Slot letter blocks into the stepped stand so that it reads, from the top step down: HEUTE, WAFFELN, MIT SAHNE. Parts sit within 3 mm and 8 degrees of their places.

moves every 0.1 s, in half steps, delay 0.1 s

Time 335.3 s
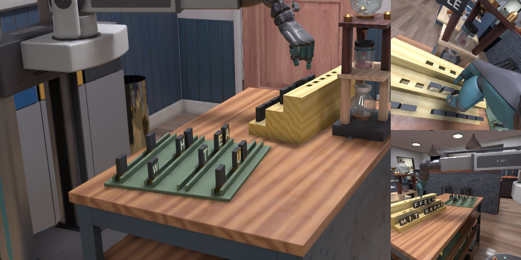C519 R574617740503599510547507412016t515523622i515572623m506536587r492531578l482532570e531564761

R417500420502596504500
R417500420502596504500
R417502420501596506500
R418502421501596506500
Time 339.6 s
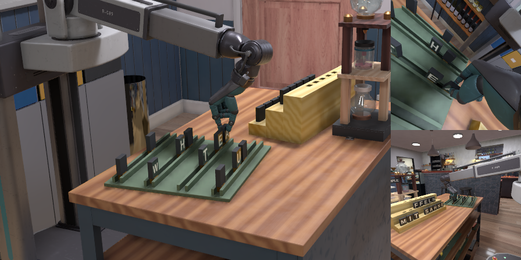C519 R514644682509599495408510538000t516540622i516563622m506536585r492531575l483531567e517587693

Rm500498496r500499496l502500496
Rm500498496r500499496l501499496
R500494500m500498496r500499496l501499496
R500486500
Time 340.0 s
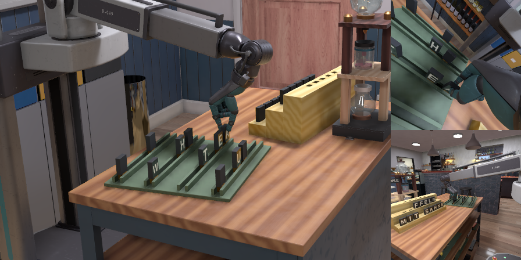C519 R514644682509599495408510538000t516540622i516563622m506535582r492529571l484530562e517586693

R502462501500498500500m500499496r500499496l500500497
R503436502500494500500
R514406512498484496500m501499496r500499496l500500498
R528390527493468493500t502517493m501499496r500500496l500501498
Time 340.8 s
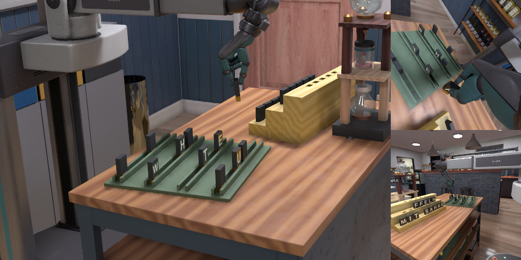C519 R528610697513599499402513485000t516540622i516563622m507534575r492529565l483531556e526557717

R597482588501404513500m500499496
R596494589498402506500
R595500591499400502500m500499496
R594500590500402500500
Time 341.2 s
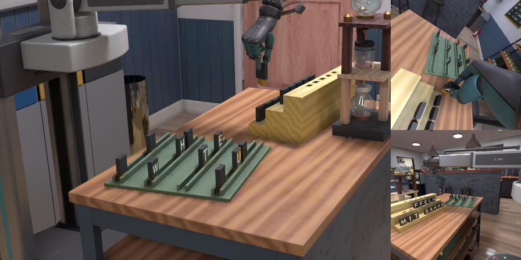C519 R548608716504600505436507424000t516540622i516563622m507533571r492529564l483531556e537556744

R595502591498400499500
R595502591497400498500
R594502590497400498500
R594500590500400497500
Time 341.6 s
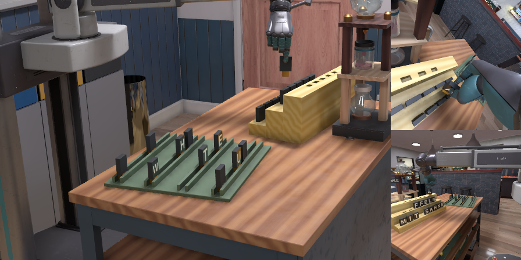C519 R568608736499600505503505400000t516540622i516563622m507532570r492529564l483531556e538557764

R592500589500402497500
R588504583500406497500
R576518570501420496500
R562534558501436496500
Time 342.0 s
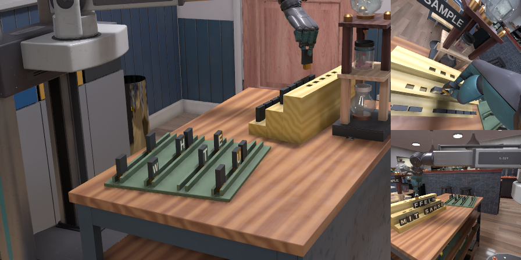C519 R586609754496600503564504424000t516540622i516563622m507533570r492529564l483531556e542558773

R541554536501458496500
R522566518502476497500
R507556505
R501534498
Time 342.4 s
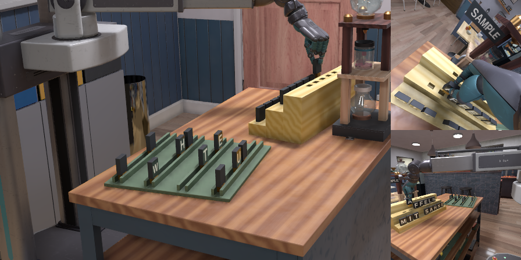C519 R592621759497600502579504439000t516540622i516563622m507533570r492529564l483531556e544568774

R500514497501500498500
hold
hold
hold
hold
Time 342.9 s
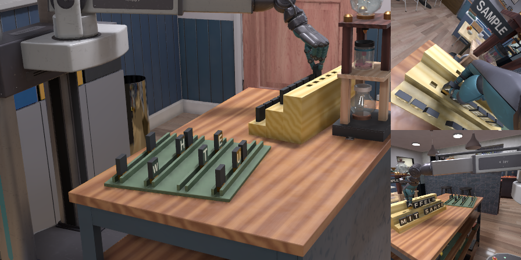C519 R591623759498600502579503439000t516540622i516563622m507533570r492529564l483531556e543570774

hold
R500500497
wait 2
R500502497
R500504497
R500506497
R500508497
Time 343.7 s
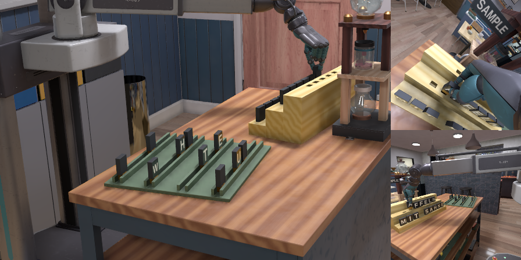C519 R591624759498600502579503439000t516540622i516563622m507533570r492529564l483531556e543570773

R500510497
R500512497
R498512499
R500510500
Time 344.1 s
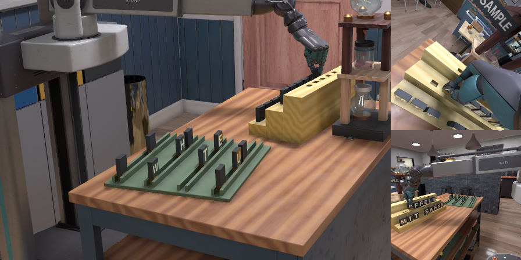C519 R591627759498600503579503439000t516540622i516563622m507533570r492529564l483531556e543573773

R501510498
R500512497
R500512497
R500510497
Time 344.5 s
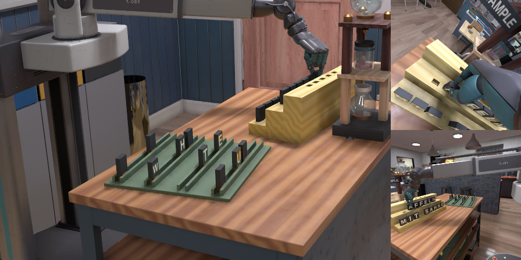C519 R591629759498600503579503439000t516540622i516563622m507533570r492529564l483531556e543575773

R501510498
R501510498
R500498497
hold
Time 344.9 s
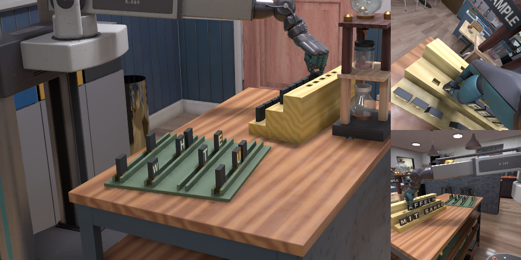C519 R591629759498600502579503439000t515540622i516563622m507533570r492529564l483531556e543575773

hold
hold
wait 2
Rt502512495i501492498
R500500500t500503499i500498500
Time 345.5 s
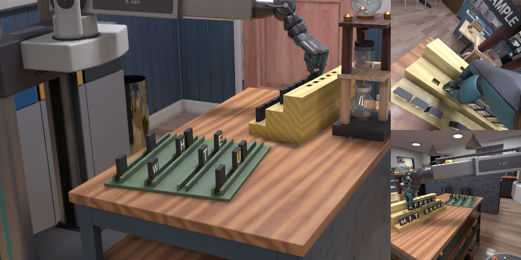C519 R591629759498600502579503439000t515540622i516563622m507533570r492529564l483531556e543575773

Rt500499500i500499500r500500499
Ri500499500r500499500
Rt500499500i500499500r499500500
Rt500499500i500501500r500501500
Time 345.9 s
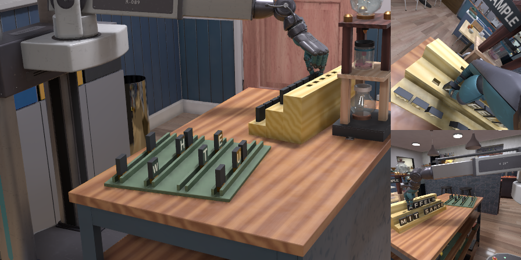C519 R591629759498600502579503439000t515538623i515564622m507532570r492529564l483531556e543575774

Rt500497499i499504500r500501500
Rt500491499i499507500m500501507r500500503l500500505
Ri500505500r499500503l499500506
Rt500494500i500501500m500503511r500499507l500500506
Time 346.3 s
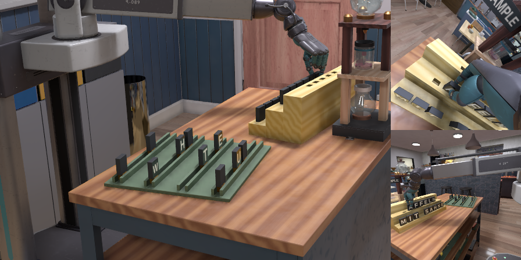C519 R591629759498600502579503439003t515533622i515569623m507533573r492529567l483531559e543575774

R500496497i500498500m499502508r499501508l500501508
R501488496m499502505l500501505
R500476493500502500500t500495500i500502500m500501503r499502505
R494460488500506500500t500494500i500504500m500501503l500501502
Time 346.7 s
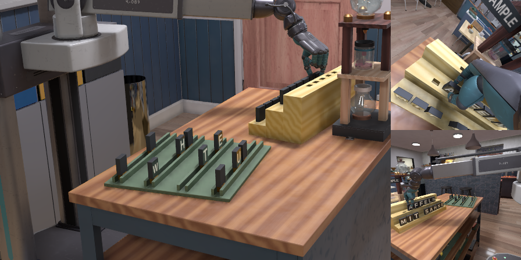C519 R591628759498600502579503439008t515529622i515568623m506535582r491530575l482532566e543573773

R480452476500512500500r500501502l500501504
R461464458500524500500m500501502
R441484437502538501500m500500502l500500502
R425494419502550501500
